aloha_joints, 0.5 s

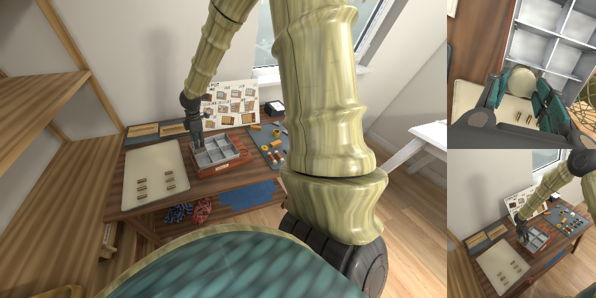R joints 145 13 7 115 -27 -33 120, 667 -237 128, 0 0 -100, -99 15 0, 52. Torso joints 581. Head -33 46. Camera 118 -44 651, 59 -38 -72, -54 -84 0
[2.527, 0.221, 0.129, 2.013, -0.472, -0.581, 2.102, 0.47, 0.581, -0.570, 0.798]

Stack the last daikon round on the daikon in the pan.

[2.495, 0.202, 0.120, 2.011, -0.473, -0.537, 2.107, 0.44, 0.581, -0.568, 0.798]
